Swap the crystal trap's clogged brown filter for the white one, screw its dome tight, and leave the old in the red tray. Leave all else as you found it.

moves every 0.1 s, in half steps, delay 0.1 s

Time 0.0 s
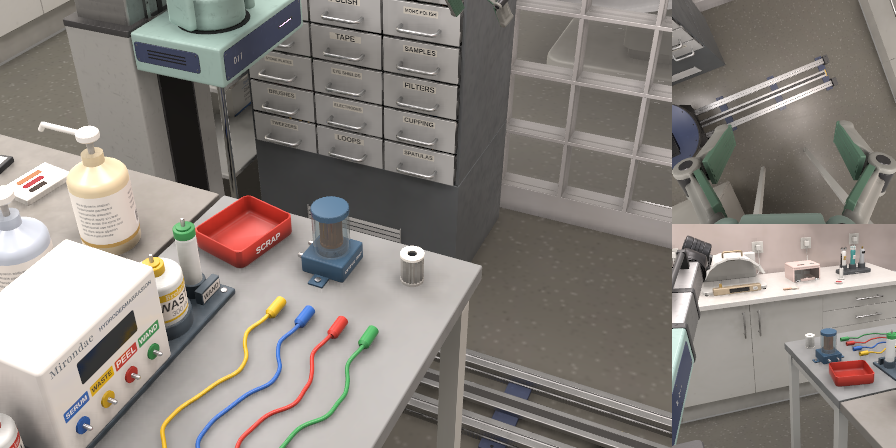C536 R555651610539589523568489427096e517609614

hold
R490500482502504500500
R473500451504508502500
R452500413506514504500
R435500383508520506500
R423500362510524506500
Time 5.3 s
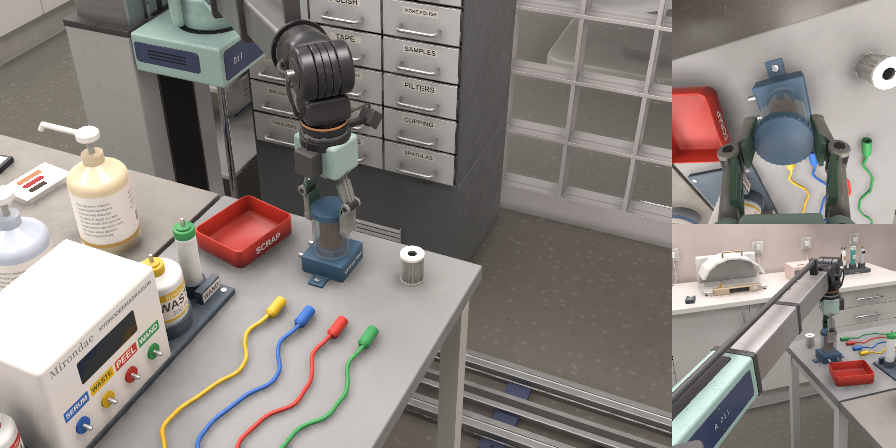C536 R491679505500600500590500457052e483627529

R500502500500330500500
R500502500500330500500
R500502500500330500500
R500502500500330500500
R500502500500330500500
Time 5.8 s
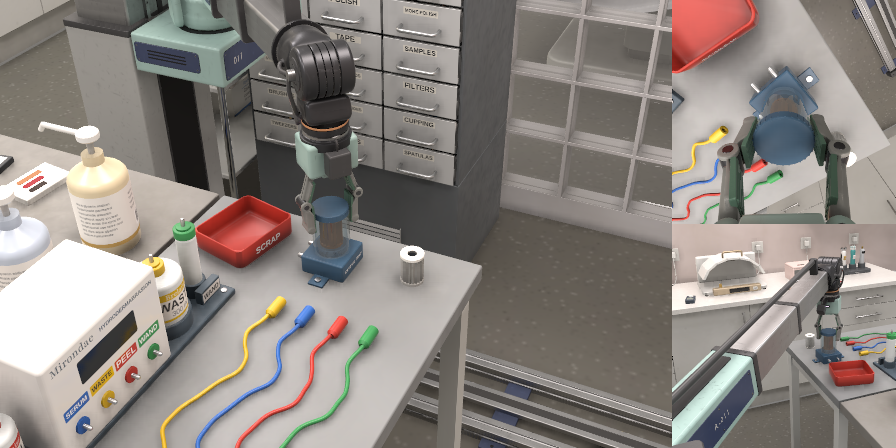C536 R491679505500600500578500562052e484626529

R500502500500328500500
R500502500500328500500
R500504500500330500500
R500504500500330500500
R500504500500330500500
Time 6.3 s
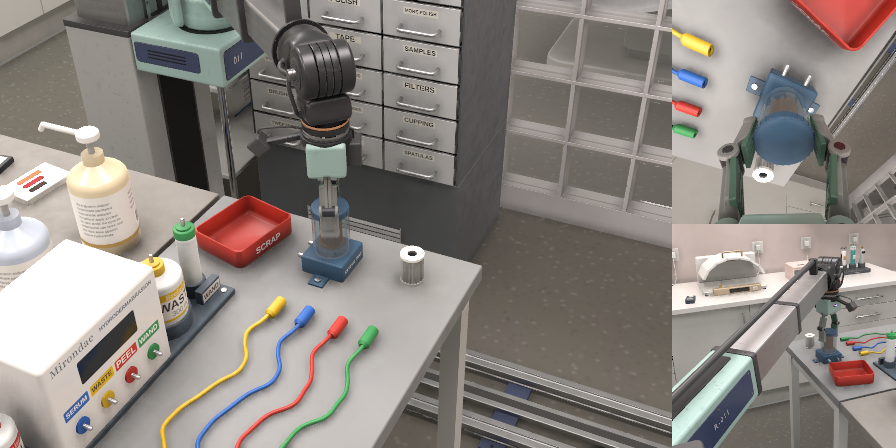C536 R491679505500600500477500597052e484626529

R500504500500330500500
R500504500500330500500
R500504500500338500500
R500504500500380500500
R500504500500428500500
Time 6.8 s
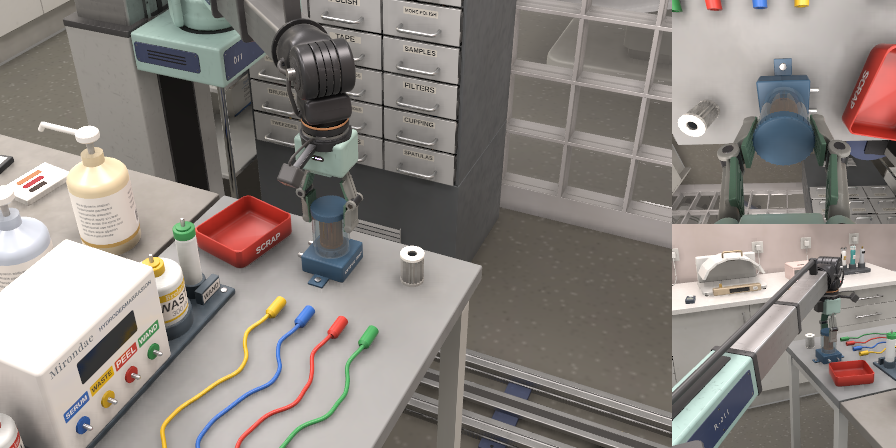C536 R491679505500600500403500524052e484626529

hold
hold
hold
hold
R500500500500500500500
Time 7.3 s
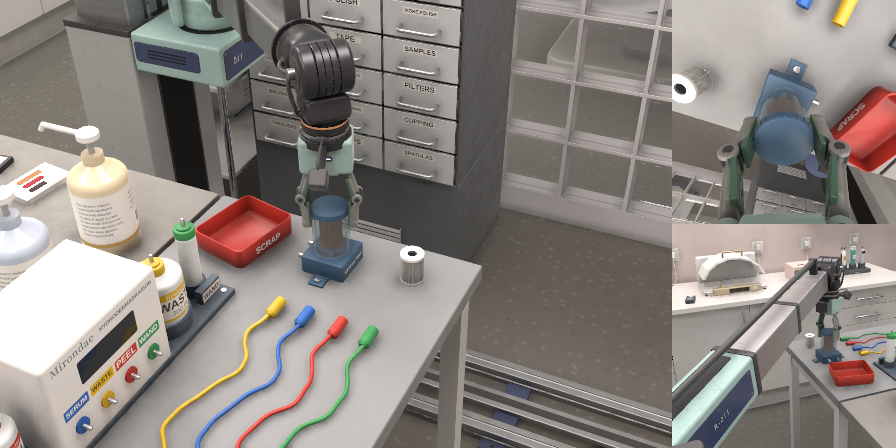C536 R491679505500600500400500503052e484626529

hold
hold
hold
R500500500500500500514
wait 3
R500500500500504500500
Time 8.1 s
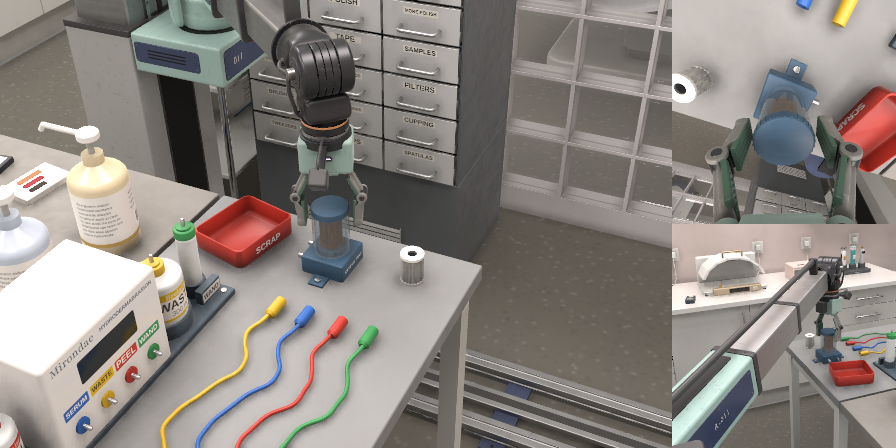C536 R491679506500600500400500503066e483626529

R500502500500538500500
R500504500500588500500
R500504500500630500500
R500502500500654500500
R500500500500662500500
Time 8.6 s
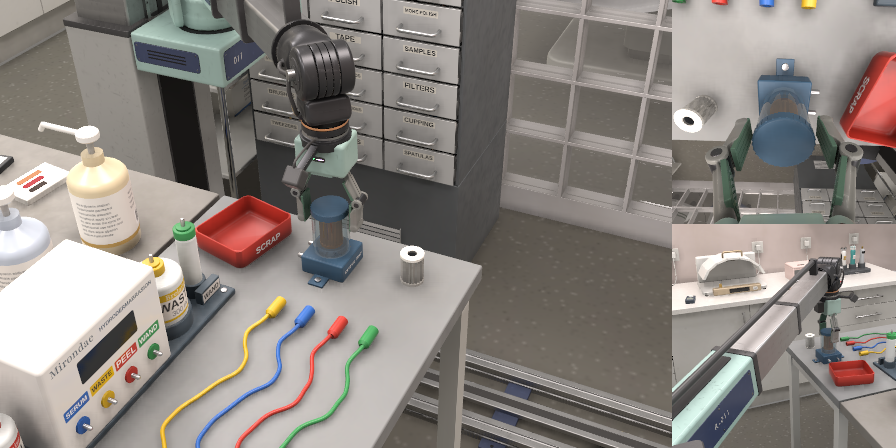C536 R491679505500600500417500555066e483627529

R500500500500666500500
R500500500500668500500
R500500500500668500500
R500500500500668500500
R500500500500668500500
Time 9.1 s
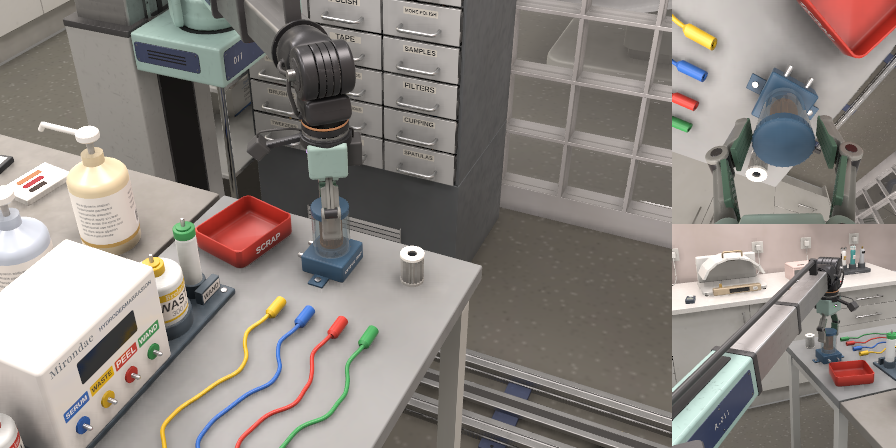C536 R491679506500600500513500599066e484627529

R500500500500668500500
R500500500500668500500
R500500500500668500500
R500500500500668500500
R500500500500668500500
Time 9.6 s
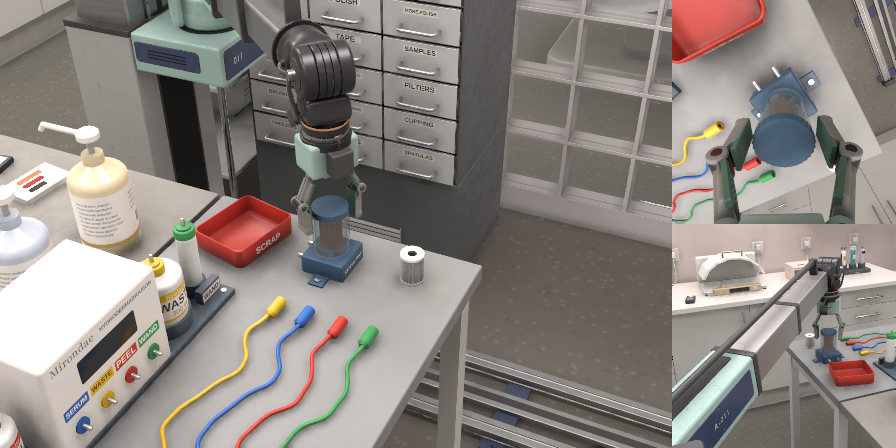C536 R491679506500600500595500531066e484627529

R500500500500668500500
R500500500500668500500
R500500500500668500500
R500500500500668500500
R500500500500668500500
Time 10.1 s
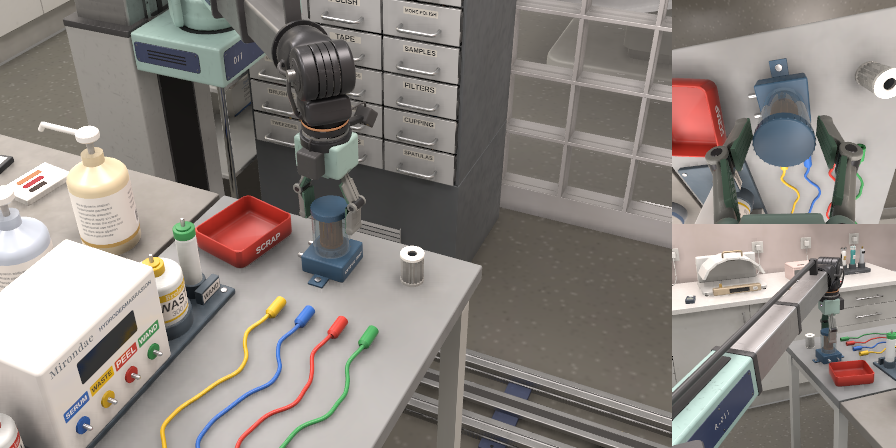C536 R491679506500600500569500428066e484627529

R500500500498668500500
R500500500498668500500
R500500500500668500500
R500500500500666500500
R500500500500628500500
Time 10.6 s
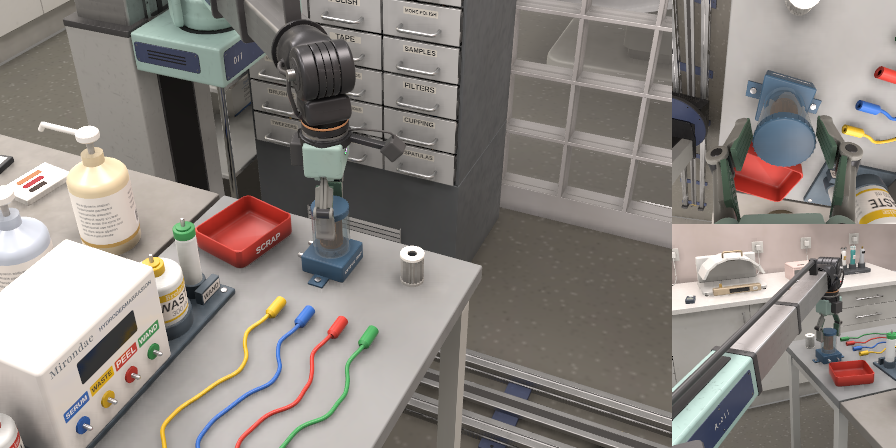C536 R491679505500600500465500406066e483627529

R500500500500580500500
hold
hold
hold
hold
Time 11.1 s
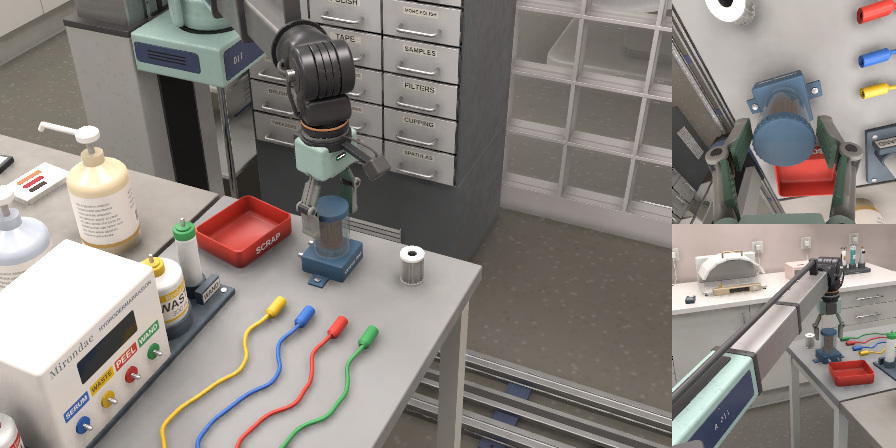C536 R491679505500600500435500424066e483627529

R500500500500500500460
R500500500500500500460
R500500500500500500460
R500500500500500500460
R500502500500496500490
R500502500500458500490
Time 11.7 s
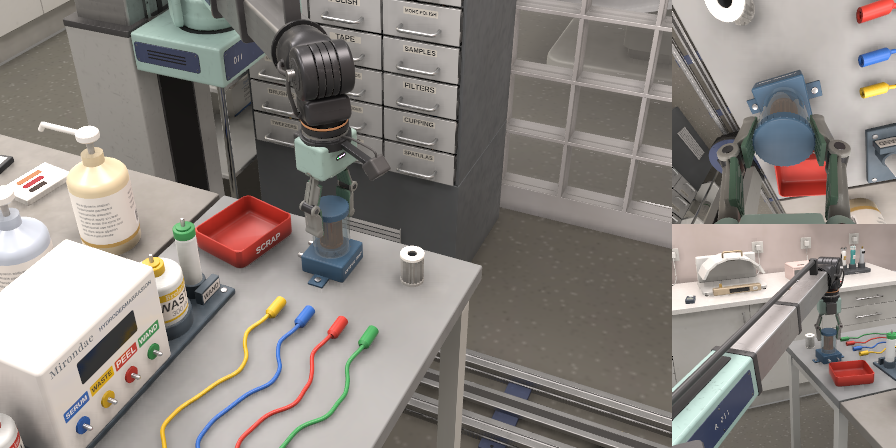C536 R491679505500600500435500424052e483627529

R500502500500410500490
R500502500500368500500
R500502500500346500500
R500502500500338500500
R500502500500334500500
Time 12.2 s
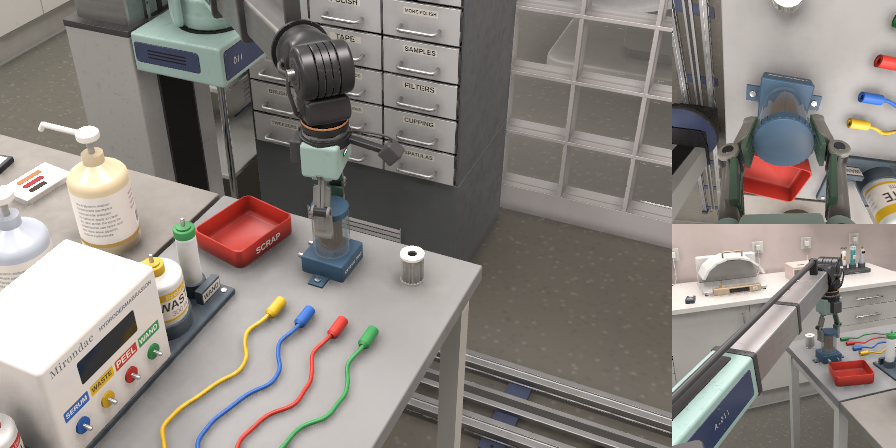C536 R491679505500600500497500400052e483626529

R500502500500332500500
R500502500500332500500
R500502500500332500500
R500502500500332500500
R500502500500332500500
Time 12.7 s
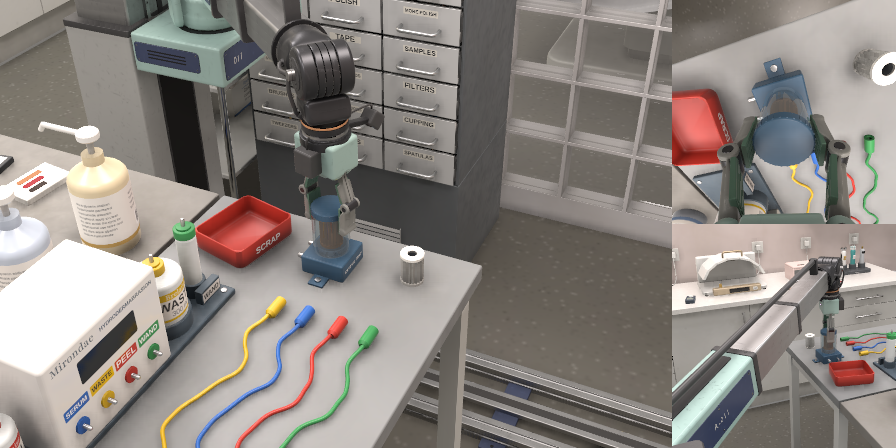C536 R491679505500600500588500453052e483626529

R500502500500330500500
R500502500500330500500
R500502500500332500500
R500502500500332500500
R500502500500332500500
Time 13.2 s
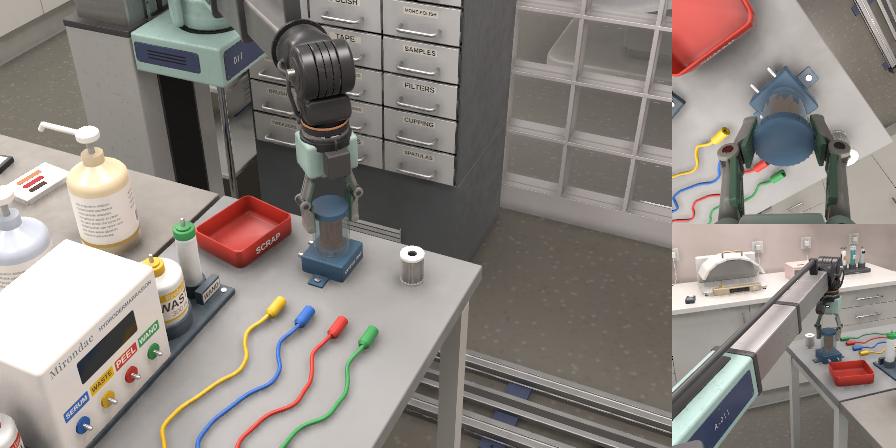C536 R491679505500600500580500560052e484626529

R500502500500332500500
R500502500500332500500
R500502500500332500500
R500502500500332500500
R500502500500330500500
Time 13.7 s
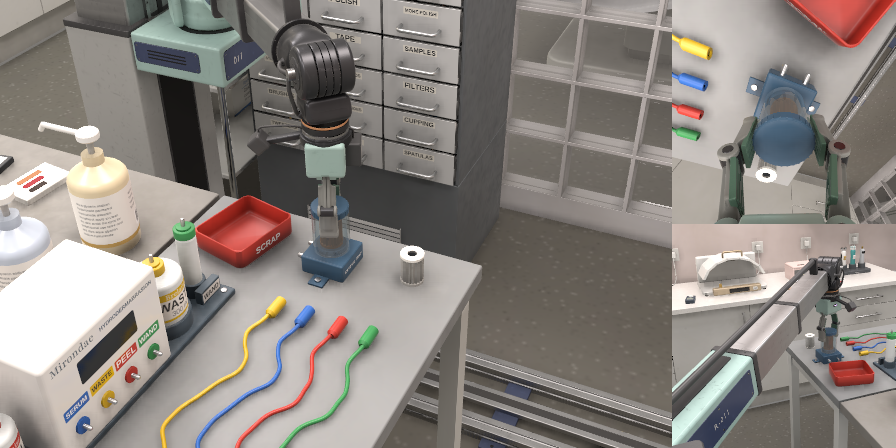C536 R491679505500600500481500598052e484626529

R500502500500330500500
R500502500500332500500
R500502500500336500500
R500502500500372500500
R500502500500420500500
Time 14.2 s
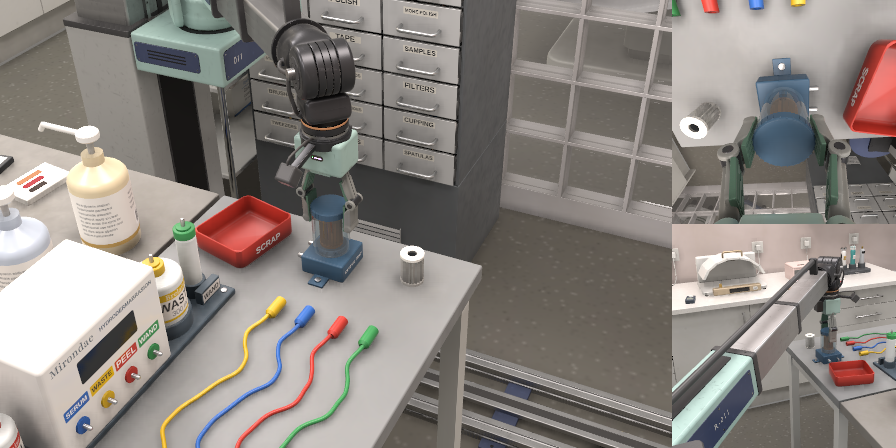C536 R491679506500600500404500527052e484626529

hold
hold
hold
hold
R500502500500500500514
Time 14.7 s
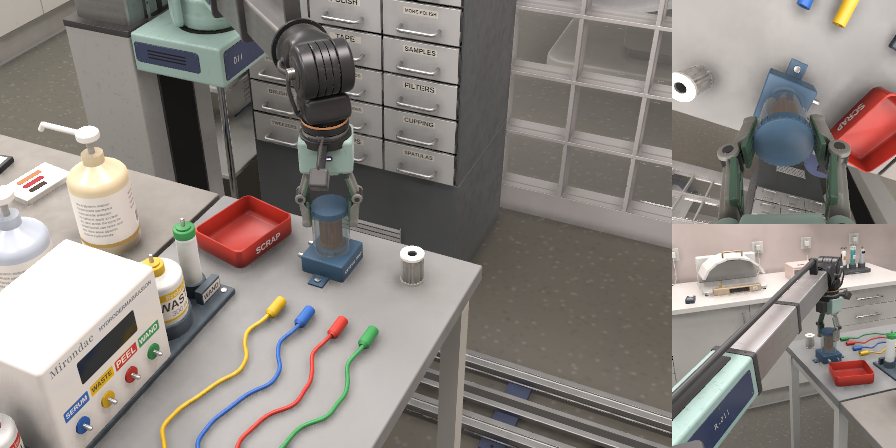C536 R491679506500600500400500502052e483626529

hold
hold
hold
R500500500500504500500
R500500500500540500500
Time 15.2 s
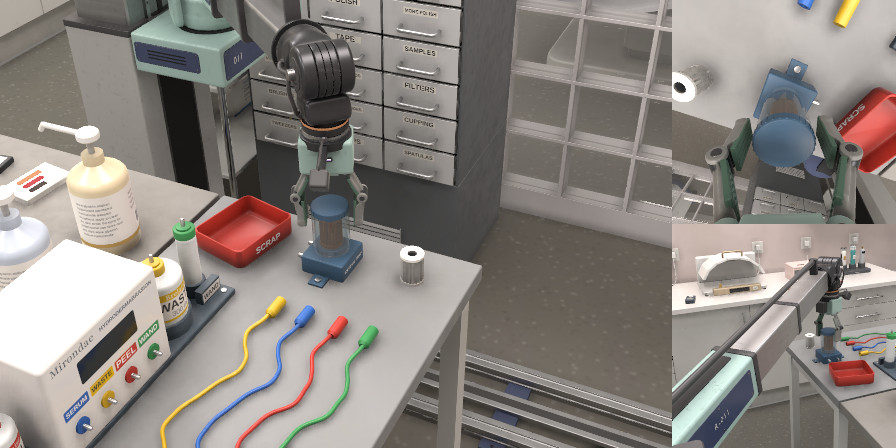C536 R491679506500600500400500502066e483626529

R500500500500590500500
R500500500500632500500
R500500500500654500500
R500500500500662500500
R500500500500666500500
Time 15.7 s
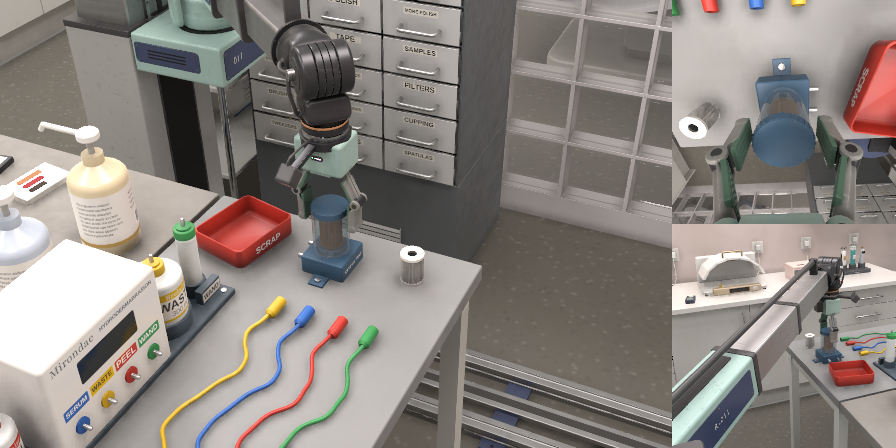C536 R491679506500600500423500564066e483626529

R500500500500668500500
R500500500500668500500
R500500500500668500500
R500500500500668500500
R500500500500668500500
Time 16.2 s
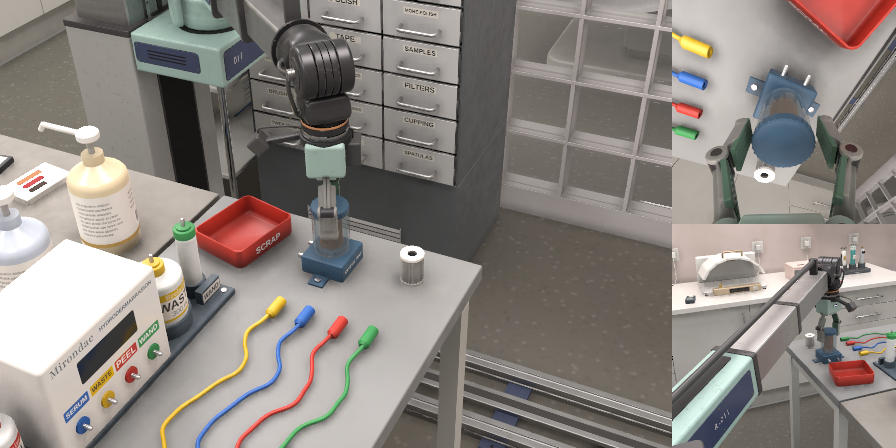C536 R491679506500600500524500597066e483626529

R500500500500668500500
R500500500500668500500
R500500500500668500500
R500500500500668500500
R500500498500668500500
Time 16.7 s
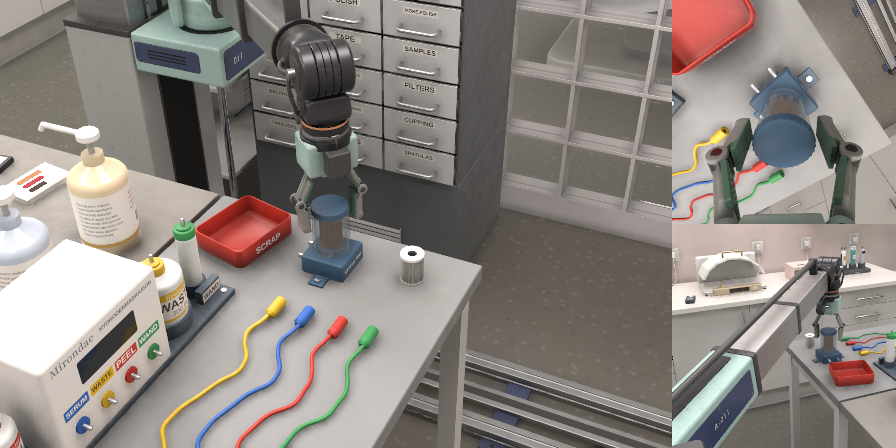C536 R491679506500600500598500521066e484626529

R500500498500668500500
R500500500500670500500
R500500500500670500500
R500500500500668500500
R500500500500668500500
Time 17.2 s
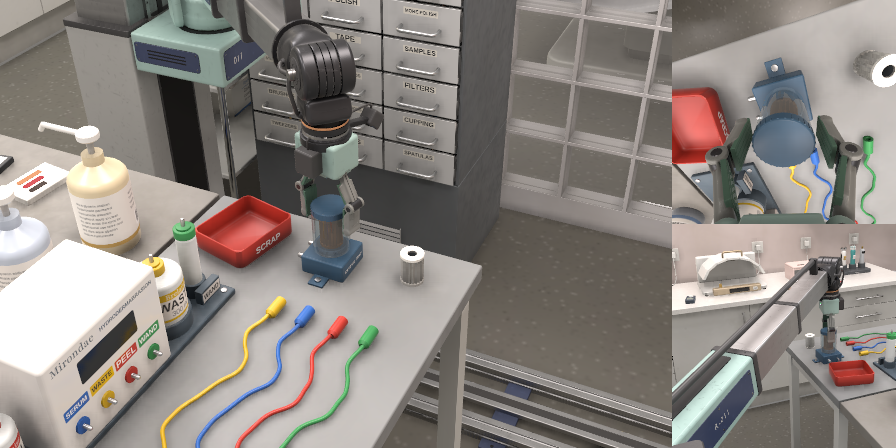C536 R491679505500600500561500420066e484626529

R500500500500668500500
R500500500500668500500
R500500500498664500500
R500500500498628500500
R500500500500580500500
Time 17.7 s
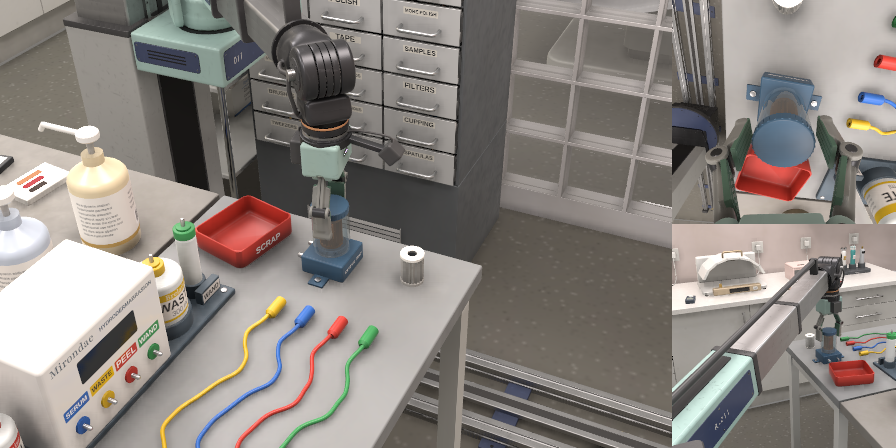C536 R491679505500600500456500410066e484626529

hold
hold
hold
hold
R500500500500500500460
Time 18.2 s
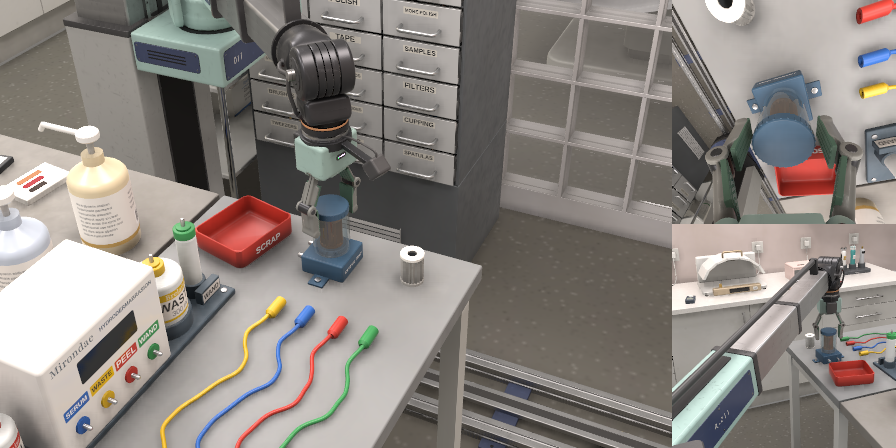C536 R491679505500600500435500424066e483626528

R500500500500500500460
R500500500498500500460
R500500500500500500460
R500500500500496500490
R500500500500458500490
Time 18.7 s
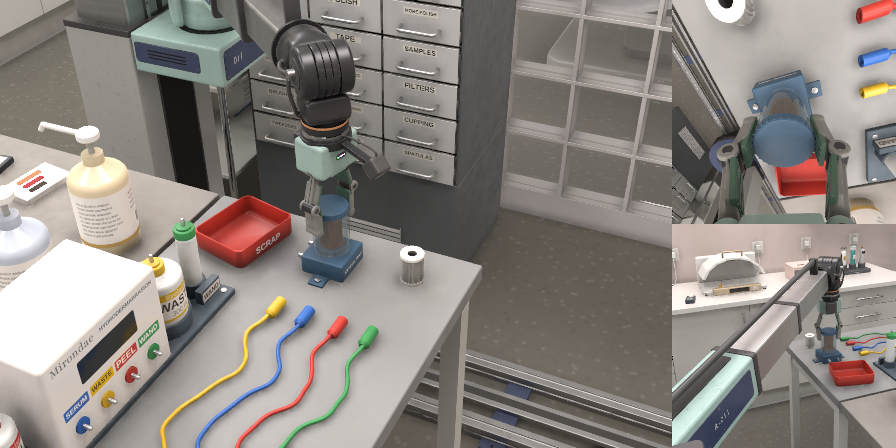C536 R491679505500600500435500424052e483626528

R500500500500410500490
R500500500500368500500
R500500500500346500500
R500500500500338500500
R500500500500334500500
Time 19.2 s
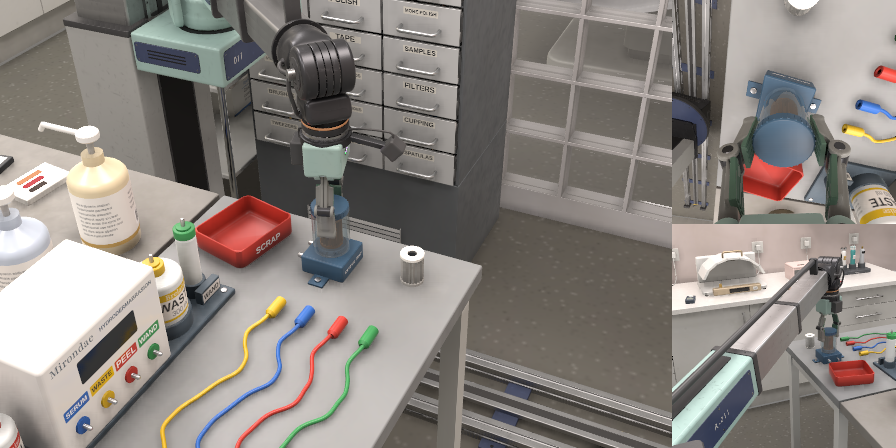C536 R491679505500600500508500400052e484626529

R500500500500332500500
R500500500500332500500
R500500500500332500500
R500500500500332500500
R500500500500332500500
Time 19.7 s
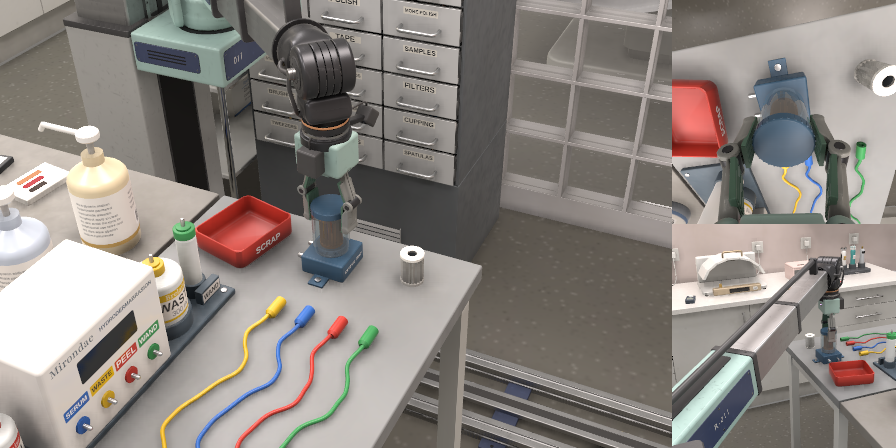C536 R491679505500600500593500463052e484626529

R500502500500332500500
R500502500500332500500
R500502500500330500500
R500502500500330500500
R500502500500330500500
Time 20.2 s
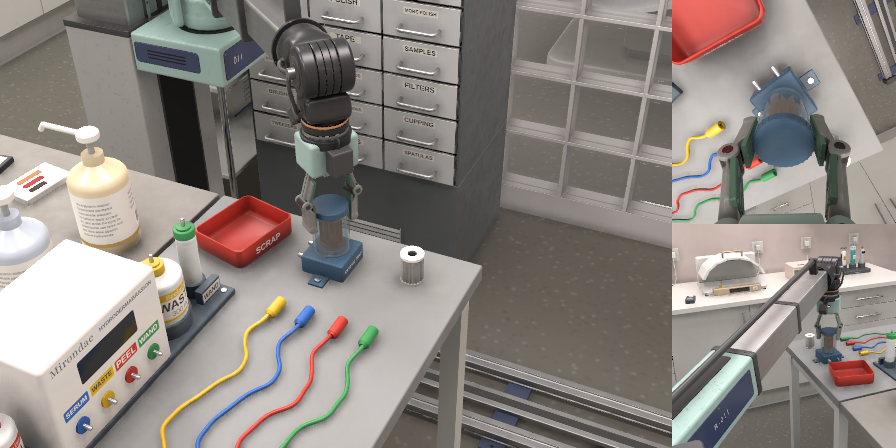C536 R491679505500600500573500568052e484626529

R500502500500332500500
R500502500500332500500
R500502500500332500500
R500502500500332500500
R500502500500332500500
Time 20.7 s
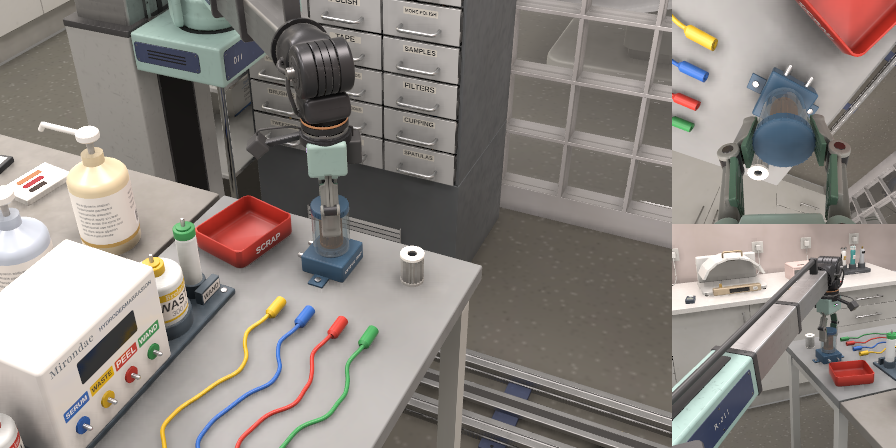C536 R491679505500600500470500595052e483626529

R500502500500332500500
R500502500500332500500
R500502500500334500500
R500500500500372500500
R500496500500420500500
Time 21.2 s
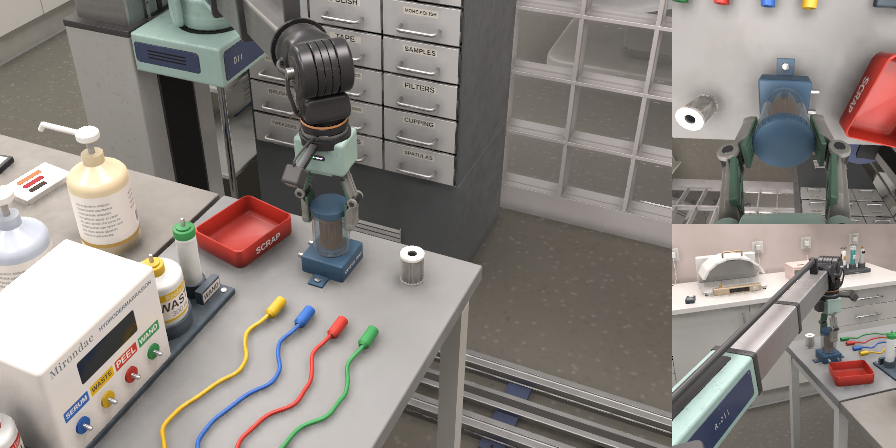C536 R491679505500600500402500518052e483626529

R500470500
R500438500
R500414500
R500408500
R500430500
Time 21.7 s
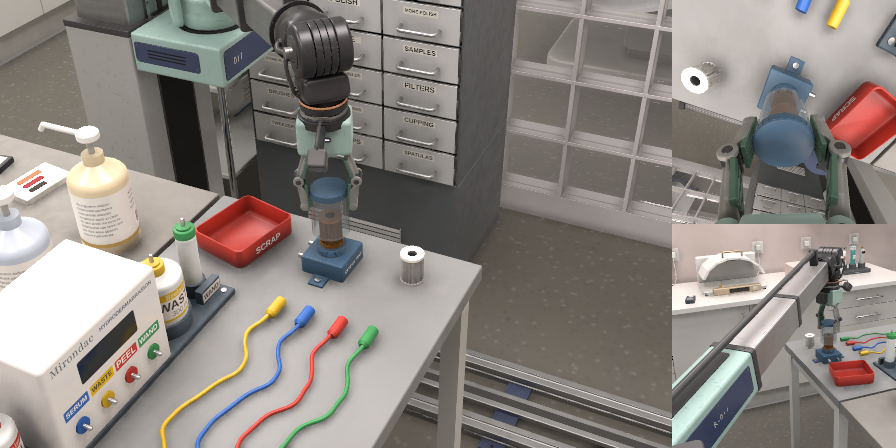C536 R491668505500600500400500502053e483617528

R500456500
hold
hold
hold
hold
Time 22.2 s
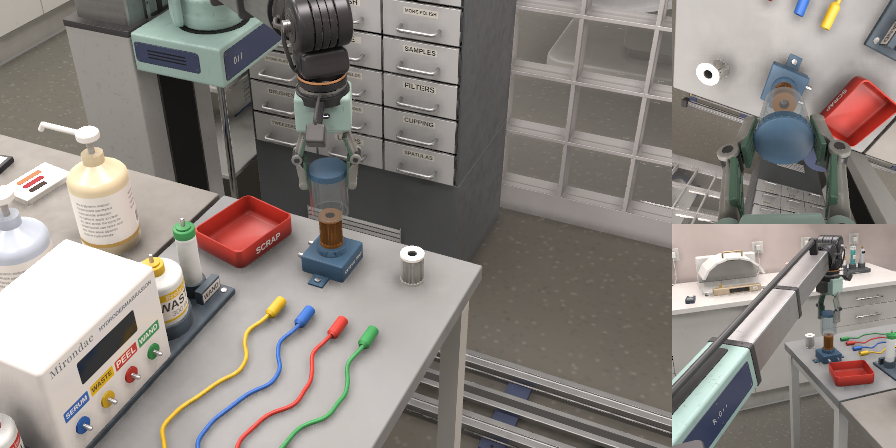C536 R491663505500600500400500502052e483612528

R474498487500504500500
R447498475500508500500
R411498460500512500500
R393504452500514500500
R399530456500514502500
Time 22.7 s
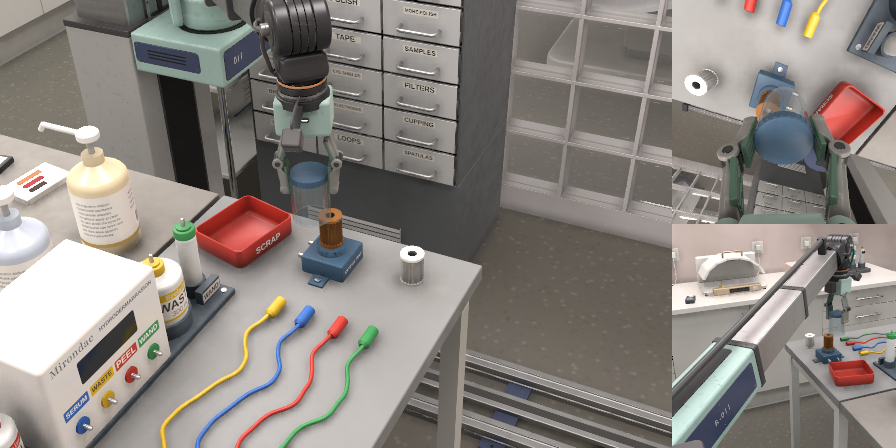C536 R481663501500600500400500507052e474612524

R417564462500512502500
R448596477
R472612487
R490606496498502500500
R496592500
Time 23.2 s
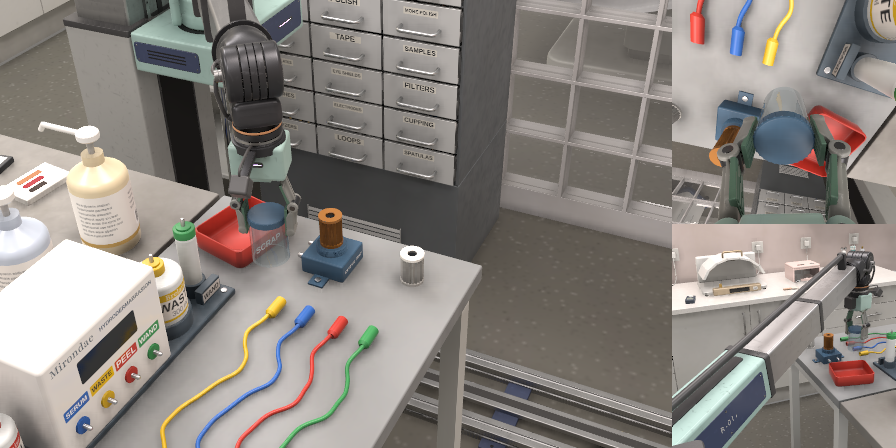C536 R470679496500600500401500513052e465626520

R498566500
R500544500
R500522500
hold
hold
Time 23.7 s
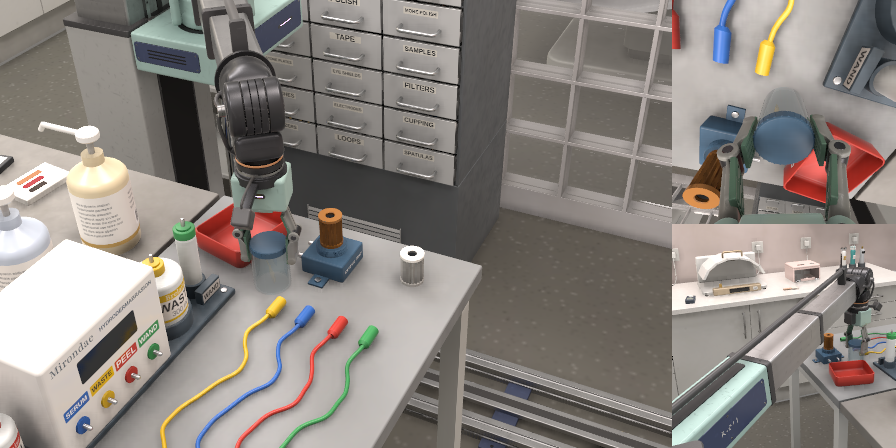C536 R470687496500600500401500513052e465633520

R500502498
hold
hold
hold
R500500500
hold
hold
hold
R500500500500500500520
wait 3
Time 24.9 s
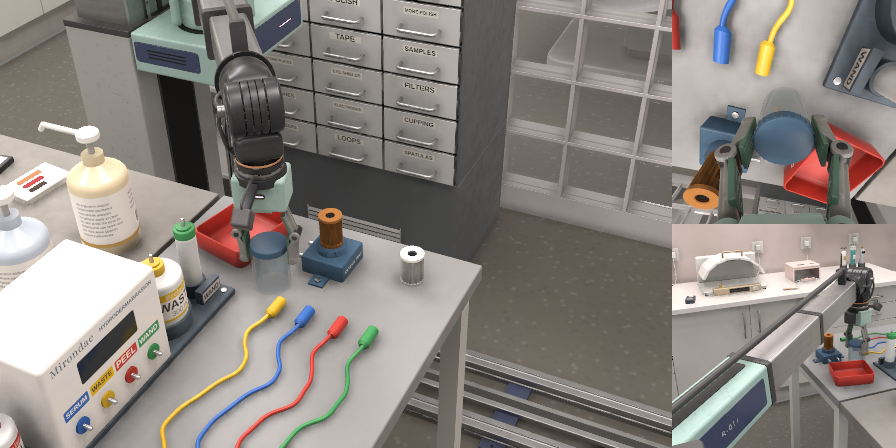C536 R470687495500600500401500513071e465633520

hold
R500488500494500500500
R500468500482498502500
R502444502468498503500
R506426504458496505490
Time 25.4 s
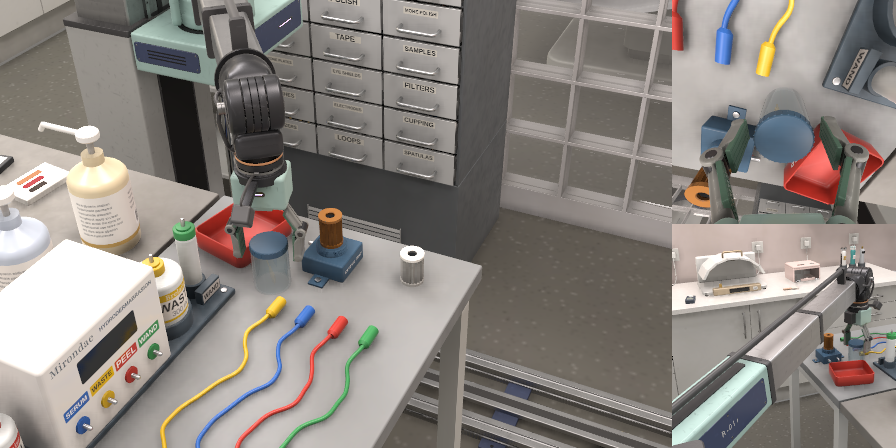C536 R470684495500600495401500513072e465630524

R516424510450496505500
R528436519448496505500
R539456531446496505500
R549474539444496505500
R557488547444496505500
